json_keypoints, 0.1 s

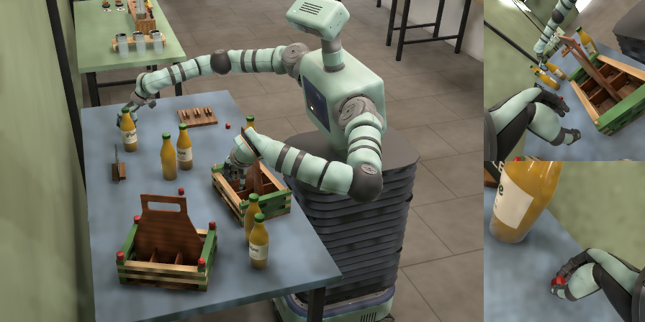R 709 -416 16, 0 0 -100, 100 -2 0, 14, tips 13 25 105, 18 52 106, 3 52 106. L 471 248 163, 0 0 -100, -27 96 0, 34, tips 13 -16 105, 18 -62 106, 4 -63 106. Base. Camera 802 1418 1019, -24 -81 -54, -96 29 -1
{"right": {"points": [709.9, -415.6, 136.3, 692.2, -415.7, 16.4, 726.7, -416.3, 16.2], "thumb": [13.0, 24.9, 105.1], "index": [17.8, 51.6, 106.0], "middle": [3.0, 52.3, 105.5]}, "left": {"points": [472.0, 248.7, 283.4, 464.3, 274.5, 163.4, 478.7, 222.5, 163.4], "thumb": [12.5, -15.9, 104.6], "index": [17.6, -62.2, 105.5], "middle": [3.8, -62.8, 105.7]}, "base": [0.0, 0.0, 0.000]}

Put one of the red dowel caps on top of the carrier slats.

{"right": {"points": [709.9, -415.6, 136.3, 699.4, -415.8, 16.4, 719.4, -416.2, 16.3], "thumb": [12.6, 29.2, 103.9], "index": [17.8, 50.6, 105.0], "middle": [3.0, 52.2, 105.5]}, "left": {"points": [472.0, 248.5, 283.4, 464.2, 274.5, 163.4, 478.7, 222.1, 163.4], "thumb": [12.4, -16.0, 104.6], "index": [17.6, -62.1, 105.5], "middle": [3.8, -62.9, 105.7]}}
